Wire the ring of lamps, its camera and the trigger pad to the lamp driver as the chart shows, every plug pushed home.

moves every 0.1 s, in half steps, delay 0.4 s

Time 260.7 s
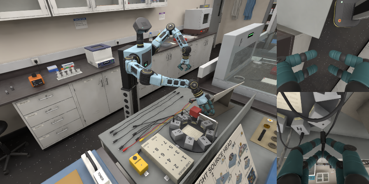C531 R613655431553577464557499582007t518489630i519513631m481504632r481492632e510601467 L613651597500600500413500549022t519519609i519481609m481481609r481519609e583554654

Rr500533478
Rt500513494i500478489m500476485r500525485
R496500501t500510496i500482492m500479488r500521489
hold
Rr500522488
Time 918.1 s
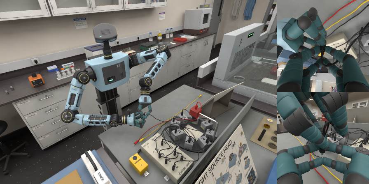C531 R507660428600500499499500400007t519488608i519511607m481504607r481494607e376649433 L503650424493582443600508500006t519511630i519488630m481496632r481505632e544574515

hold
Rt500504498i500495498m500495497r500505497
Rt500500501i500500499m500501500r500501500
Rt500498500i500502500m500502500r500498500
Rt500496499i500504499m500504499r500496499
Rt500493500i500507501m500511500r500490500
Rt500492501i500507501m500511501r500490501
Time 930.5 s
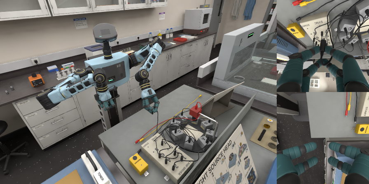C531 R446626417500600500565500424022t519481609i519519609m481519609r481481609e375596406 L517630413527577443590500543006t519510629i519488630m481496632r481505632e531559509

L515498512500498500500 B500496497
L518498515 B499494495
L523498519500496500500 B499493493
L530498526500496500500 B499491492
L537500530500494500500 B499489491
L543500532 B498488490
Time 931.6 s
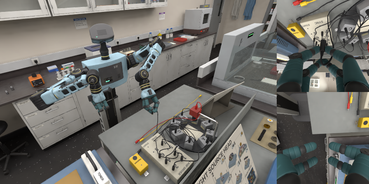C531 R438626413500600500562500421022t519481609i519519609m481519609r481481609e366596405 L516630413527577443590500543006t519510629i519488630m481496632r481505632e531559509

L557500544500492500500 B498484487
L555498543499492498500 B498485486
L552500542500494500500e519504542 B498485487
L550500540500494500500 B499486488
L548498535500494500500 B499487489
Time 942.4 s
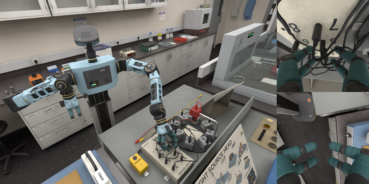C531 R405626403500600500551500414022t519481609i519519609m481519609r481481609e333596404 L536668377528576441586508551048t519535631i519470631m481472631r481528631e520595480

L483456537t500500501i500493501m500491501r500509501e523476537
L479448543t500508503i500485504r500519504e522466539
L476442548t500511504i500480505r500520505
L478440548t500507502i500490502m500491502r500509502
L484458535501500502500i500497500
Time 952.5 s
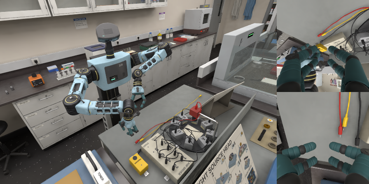C531 R475667408489599512567517428027t519478610i519522609m481522609r481478610e405607406 L494641439501578437600500501024t519520631i519480631m481480631r481520631e547572521

Rt500491500i500511500m500511500r500489500
Rm500504500
hold
R501502502
R501522502
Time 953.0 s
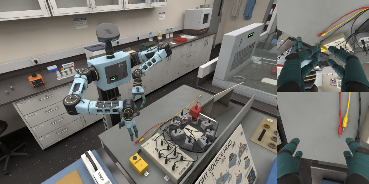C531 R475667408489599512567517428110t519436631i519563631m481563631r481437631e405607406 L494641439501578437600500501024t519520631i519480631m481480631r481520631e547572521

R502542499
R500552500
R500548500
R499542503e507510502
R499536504
R497528505
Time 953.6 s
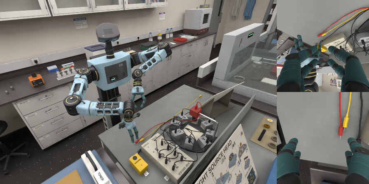C531 R475671408488599512567517428112t519434631i519566631m481566631r481434631e406609407 L494641439501578437600500501024t519520631i519480631m481480631r481520631e547572521

R496522508500500500500
R493516511
R490510514
R487504517
R486500520
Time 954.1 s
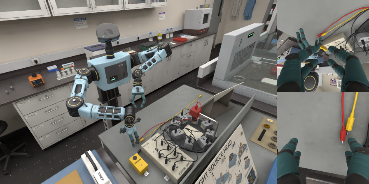C531 R475681408488599512567517428112t519434631i519566631m481566631r481434631e407612407 L494641439501578437600500501024t519520631i519480631m481480631r481520631e547572521

R487494519
R489488518
R494480515
R497470510
R499460504
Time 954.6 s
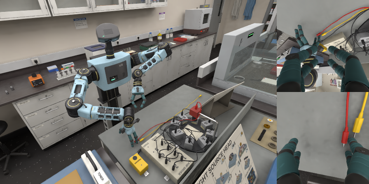C531 R473683411488599512567517428112t519434631i519566631m481566631r481434631e405613407 L494641439501578437600500501024t519520631i519480631m481480631r481520631e547572521

R501456502
R500468500
hold
R499494503
hold
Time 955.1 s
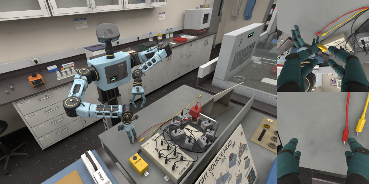C531 R472678413489599512567517428112t519434631i519566631m481566631r481434631e403611407 L494641439501578437600500501024t519520631i519480631m481480631r481520631e547572521

hold
R500498500497502499500t500506500i500493500m500494500r500506500
R502496499497506499500t500512500i500487500m500488500r500512500
R501492497497508497500t500511500i500488500m500488500r500512500
R501492497497508497500t500511500i500488500m500489500r500511500
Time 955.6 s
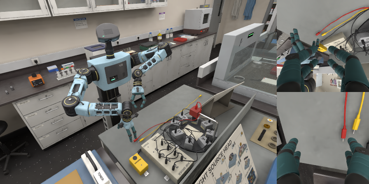C531 R472674413488599513567517428112t519434631i519566631m481566631r481434631e402610407 L494641439501578437600500501024t519520631i519480631m481480631r481520631e547572521

R501492496495508497500t500511500i500488500m500489500r500511500
R501492496495508497500t500511496i500488494m500489495r500511496
R501492497495508497500t500511490i500488489m500489491r500511492
R501492497495508497500t500517483i500483483m500484484r500515485
R501492497497508497500t500514484i500486485m500485484r500515484
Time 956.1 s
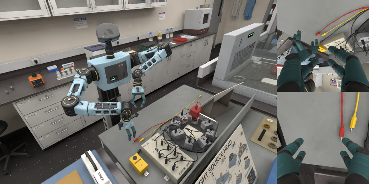C531 R472673412491599511564515424086t519449631i519551631m481552631r481448631e402609406 L494641439501578437600500501024t519520631i519480631m481480631r481520631e547572521

R503492497497508497500t500510488i500490488m500488487r500512486
R503494497497508497500t500508493i500492492m500491491r500509490
R501494497495508497500t500509497i500492496m500492496r500508495
R501492497495508497500t500504499i500497498m500493498r500508498
R501492497495508497500t500504500i500495500m500497499r500503499
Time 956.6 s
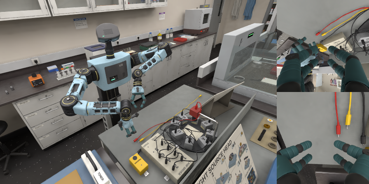C531 R473671411494599508558510420039t519472612i519528613m481529614r481470614e400608406 L494641439501578437600500501024t519520631i519480631m481480631r481520631e547572521

R501492497495508497500t500501499i500498499m500498498r500502498
R501494497497508497500t500504498i500494497m500495497r500504497
R501494496497508497500t500501499i500498499m500498499r500502499
R501494496497508497500t500502499i500496498m500496498r500505498
R501494497495508497500t500499501i500501501m500501501r500500501
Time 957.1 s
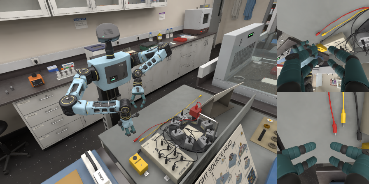C531 R474670410496600505554507416025t519480609i519521609m481521609r481479609e400608406 L494641439501578437600500501024t519520631i519480631m481480631r481520631e547572521

R503496497
R503498497496506499500
R503500497497506499500i500501501m500501501r500499501
R503502497497506497500
R503504497497506497500
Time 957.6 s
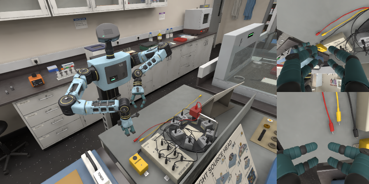C531 R474669408498600503549503413019t519482608i519518608m481518608r481482608e399608406 L494641439501578437600500501024t519520631i519480631m481480631r481520631e547572521

R503506497
R503510497497504499500
R503516497e506500500
R505520496
R505522496
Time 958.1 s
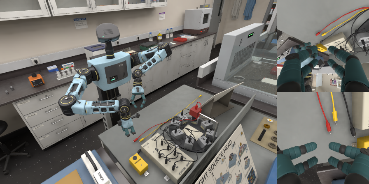C531 R475670407500600500545500411021t519481609i519519609m481519609r481481609e399608406 L494641439501578437600500501024t519520631i519480631m481480631r481520631e547572521

R505522496
R505522496
R505520496
R503514497
hold
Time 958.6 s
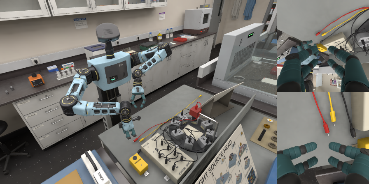C531 R476674406500600500543500410022t519481609i519519609m481519609r481481609e400608406 L494641439501578437600500501024t519520631i519480631m481480631r481520631e547572521

hold
hold
R505510503500486500500
R511522502500472500500
R516530503500464500500
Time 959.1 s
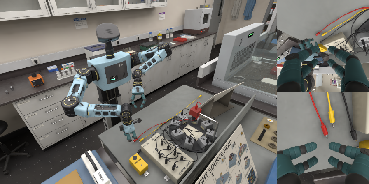C531 R477678404500600500544500410022t519481609i519519609m481519609r481481609e401610407 L494641439501578437600500501024t519520631i519480631m481480631r481520631e547572521

R516530503500462500500
R513530502500468500500
R511528502500474500500
R508528504500482500500
R505528503499488498500
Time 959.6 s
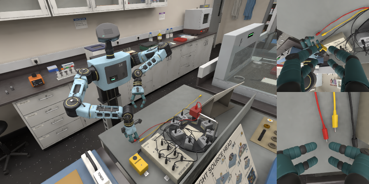C531 R479682405500600500558500418022t519481609i519519609m481519609r481481609e403612407 L494641439501578437600500501024t519520631i519480631m481480631r481520631e547572521

R501526504499492498500
R501522502
R499516503
R499514503
hold
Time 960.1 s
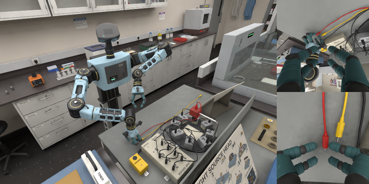C531 R481689405500600500571500429022t519481609i519519609m481519609r481481609e407614408 L494641439501578437600500501024t519520631i519480631m481480631r481520631e547572521

hold
hold
Rm500500501
Rt500499501r500500501
Rt500504501i500496501m500496501r500504501
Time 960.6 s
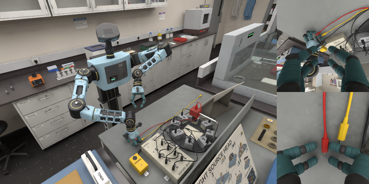C531 R481691405500600500572500430021t519481609i519519609m481519609r481481608e407616408 L494641439501578437600500501024t519520631i519480631m481480631r481520631e547572521

hold
Rt500505500i500495500m500495500r500505500
Rt500505500i500495500m500495500r500505500
Rt500505500i500495500m500495500r500505500
Rt500499501i500501501m500496501r500504501
Ri500501500m500496500r500504500
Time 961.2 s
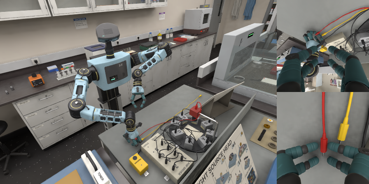C531 R481691405500600500572500430015t519485609i519516609m481516609r481484609e407616408 L494641439501578437600500501024t519520631i519480631m481480631r481520631e547572521

Rt500498500m500495500r500505500
Rm500495500r500505500
Rm500496501r500504501
Rt500503499i500496498m500498498r500502498
Rt500506496i500491494m500494494r500506494
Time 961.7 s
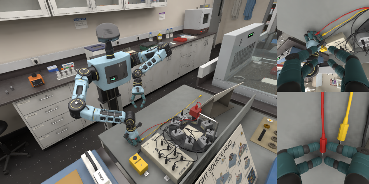C531 R481692405501600500572500430011t519487609i519514609m481509609r481491609e407616408 L494641439501578437600500501024t519520631i519480631m481480631r481520631e547572521

Rt500508495i500488492m500490491r500510491
hold
hold
R499490503 L498498475
R499478503 L494498451
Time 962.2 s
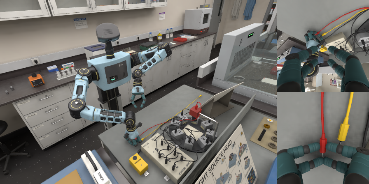C531 R481692405500600500572500430008t519488607i519512607m481506607r481494607e407616408 L494641439501578437600500501024t519520631i519480631m481480631r481520631e547572521

R501470502501502497500e496482495 L493500456
R499466503502504493500
R501464504506508485500
R503462509509510476500
R503462509513512468500 L501498504
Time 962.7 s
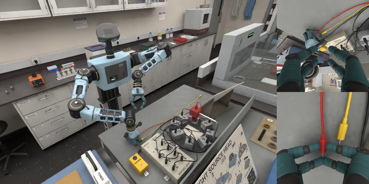C531 R481689405501600500572500430007t519489607i519512607m481505607r481495607e407615408 L493641433501578437600500501024t519520631i519480631m481480631r481520631e545572517

R503462509516514465500 L501498502
R505464509517516463500
R508466510516516461500
R508468510516516461500
R508470512518516460500
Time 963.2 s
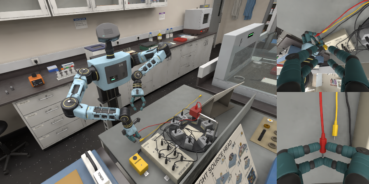C531 R482682406517598506566493425007t519489607i519512607m481505607r481495607e399613407 L493641432501578437600500501024t519520631i519480631m481480631r481520631e545572516

R508472512518516460500
R508472512516516461500
R510472511516516461500
R510472511516516459500
R511472513516516459500
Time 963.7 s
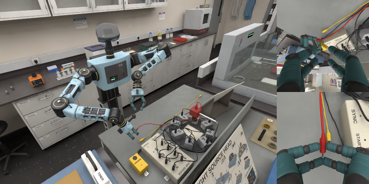C531 R485674408546587514552486416007t519489607i519512607m481505607r481495607e385613409 L493641432501578437600500501024t519520631i519480631m481480631r481520631e545572517

R511474515516514461500
R514478516516514461500
R516482516516516461500
R517486518516516459500
R517490520516516459500
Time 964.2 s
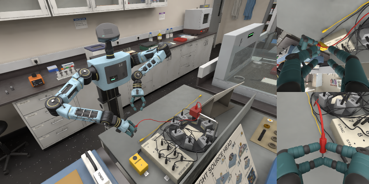C531 R488667410573567517536484408007t519489607i519512607m481505607r481495607e375613413 L493641432501578437600500501024t519520631i519480631m481480631r481520631e545573517

R519492519516516461500
R520492521516516461500
R520492521516516461500
R519492519516518459500
R519492519516518459500
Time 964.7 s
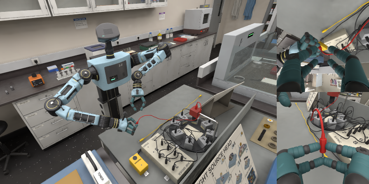C531 R492663414591539514521488403007t519489607i519512607m481505607r481495607e370617417 L493641432501578437600500501024t519520631i519480631m481480631r481520631e545573517

R519492519514518461500
R513494514510512473500
hold
hold
hold
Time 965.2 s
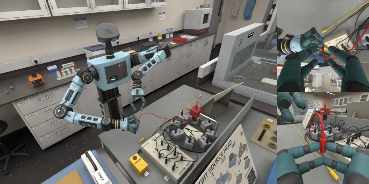C531 R496661417599509506506497400007t519489607i519512607m481505607r481495607e369639431 L493641432501578437600500501024t519520631i519480631m481480631r481520631e545573517

hold
hold
hold
hold
hold
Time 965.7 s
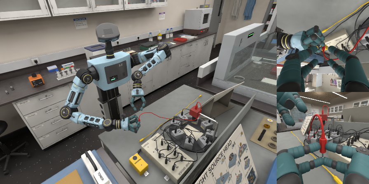C531 R498660418600500502502500400007t519489607i519512607m481505607r481495607e371649441 L493641432501578437600500501024t519520631i519480631m481480631r481520631e545573516

hold
L501508485501500502500
L502518468502500506500
L504524454503498508500
L504524454503498508500
L503522459503500508500
L502520463502500506500
L500516470
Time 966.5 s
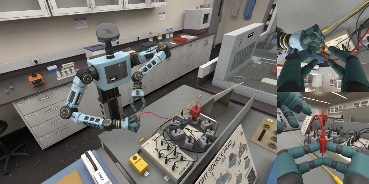C531 R498660418600500502502500400007t519489607i519512607m481505607r481495607e371649442 L493642429500578437600502501024t519520631i519480631m481480631r481520631e544574515

L500512475
L499510479r500500501
L500510481
L500506487
hold
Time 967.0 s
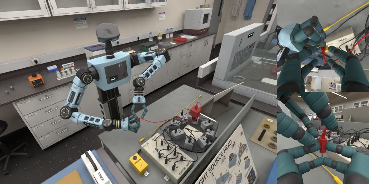C531 R498660418600500502502500400007t519489607i519512607m481505607r481495607e371649442 L494647419496579439600507502024t519520631i519480631m481480631r481520631e542579509

Lr500501500
hold
hold
hold
hold
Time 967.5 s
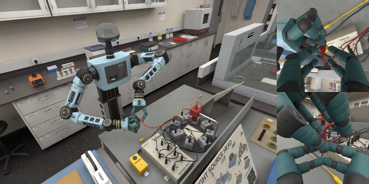C531 R498660418600500502502500400007t519489607i519512607m481505607r481495607e371649442 L494649415496579439600507502024t519520631i519480631m481480631r481520631e540581506

hold
Lt500494500i500505500m500504500r500495500
hold
Lt500494500i500505500m500504500r500494500
Lt500494500i500505500m500504500r500494500
Lt500494499i500505500m500504500r500494499
Lt500499499i500505500m500504500r500494500
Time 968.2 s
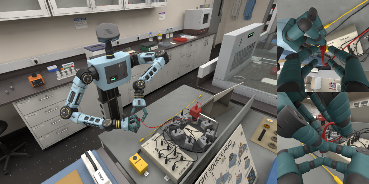C531 R498660418600500502502500400007t519489607i519512607m481505607r481495607e371649442 L494649415496579439600506502019t519517631i519482631m481482631r481519631e540581506

Li500500499m500504500r500495500
Li500500499m500504500r500495500
Lm500504501r500494500
Lm500504501r500494500
Lm500505500r500494500
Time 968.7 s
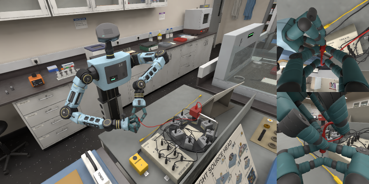C531 R497660418600500502502500400007t519489607i519512607m481505607r481495607e371649442 L494649415496579439600506502011t519513631i519486632m481488631r481511631e540581506

Lm500506499r500493499
Lm500507499
Lm500508499
Lm500505498
Lt500488495i500517493m500520489r500477488
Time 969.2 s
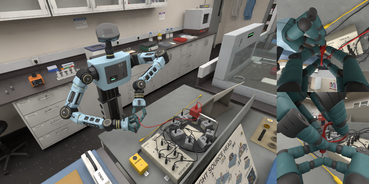C531 R498660418600500502502500400007t519489607i519512607m481505607r481495607e371649442 L494649415496579439600506502012t519514631i519486631m481491632r481507633e540581506

Lt500479489i500531482m500534476r500464475
Lt500473484i500538473m500541466r500458464
Li500537474m500540467r500459465
Lm500539468
Lt500475486
hold
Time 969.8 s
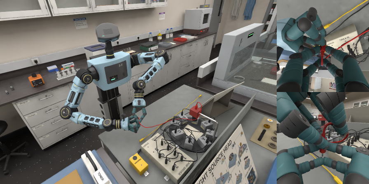C531 R498660418600500502502500400007t519489607i519512607m481505607r481495607e371649442 L494649415496579439600506502007t519511630i519488630m481494632r481504633e540581506

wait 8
Rt500505497i500493496m500494496r500506496
Rt500501499i500498499m500499499r500501499
Rt500498500i500502500m500502500r500498500
Rt500496500i500504500m500503500r500496500
Rt500494500i500507500m500508500r500492500
Rt500492501i500508501m500510501r500489501
Rt500496501i500503501m500509501
Rt500499501m500506501r500494501
hold
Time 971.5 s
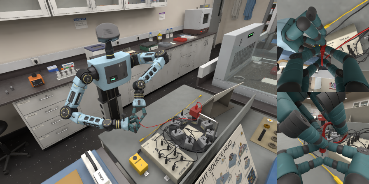C531 R497660418600500502502500400012t519486608i519514608m481508607r481493607e371649442 L494649415496579439600506502006t519511630i519488630m481494632r481504632e540581506

hold
hold
hold
R499500503
R499506503 L501496504
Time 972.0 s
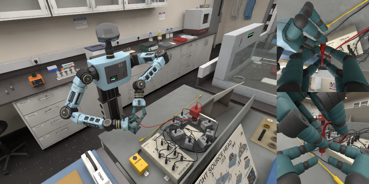C531 R498660418600500502502500400022t519480609i519519609m481519609r481481609e371649442 L494649415496579439600506502006t519511630i519488630m481494632r481504632e540581506

R497510503 L501490504
R493514504 L499486503
R484514503 L499482503
R472512503 L499482503e496486501
R456506502 L499480503
R437500502e458492538 L499480503
R439494506497498503500 L508480497
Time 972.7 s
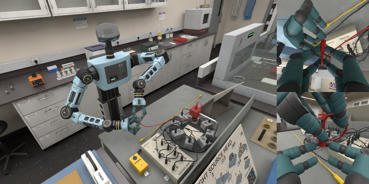C531 R497662418600500502502500400022t519480609i519519609m481519609r481481609e371650443 L494648415496579439600506502006t519511630i519488630m481494632r481504632e540580507

R473488513492492515500 L534488482499500498500
R518482521487486525500 L560498465499500496500
R544480525484482533500 L576508455498500494500
R546480523484484533500 L578512455496500495500
R531484517485486530500 L562514464496500495500
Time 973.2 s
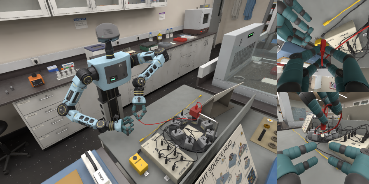C531 R485663419600504503503498400022t519480609i519519609m481519609r481481609e362646447 L496643414496579439600506502006t519511630i519488630m481494632r481504632e540578507

R521486512487490525500e538400411 L548510473496500495500e497514492
R516486511489490523500e543406428 L538510481e495512491
R515484508489490523500e544418443 L539518478497500497500
R518484502486488528500e540446461 L546538474499500496500
R518488496484486533500 L543544477499500496500
